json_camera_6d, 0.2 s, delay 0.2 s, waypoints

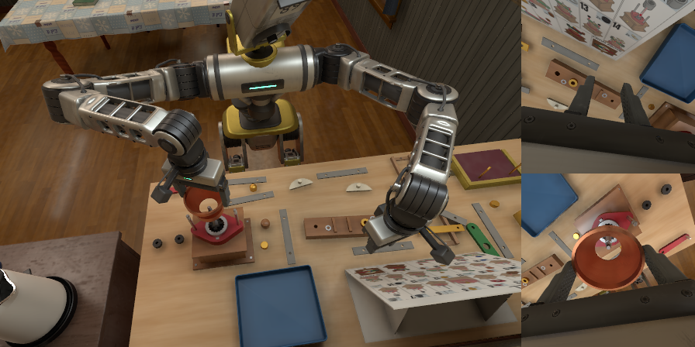R -128 52 635, 4 58 82, -97 -18 18, 95. L 265 156 616, 5 57 82, -94 31 -16, 39. Base. Camera 827, -4 -57 -82
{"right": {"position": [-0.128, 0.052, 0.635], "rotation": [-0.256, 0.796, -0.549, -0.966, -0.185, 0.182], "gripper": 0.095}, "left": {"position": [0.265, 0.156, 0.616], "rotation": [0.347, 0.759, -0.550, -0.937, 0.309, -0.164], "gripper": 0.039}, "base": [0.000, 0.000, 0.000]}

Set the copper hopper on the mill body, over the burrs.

{"right": {"position": [-0.127, 0.075, 0.668], "rotation": [-0.248, 0.799, -0.548, -0.968, -0.178, 0.179], "gripper": 0.085}, "left": {"position": [0.265, 0.156, 0.616], "rotation": [0.349, 0.760, -0.548, -0.936, 0.309, -0.166], "gripper": 0.039}, "base": [0.000, 0.000, 0.000]}
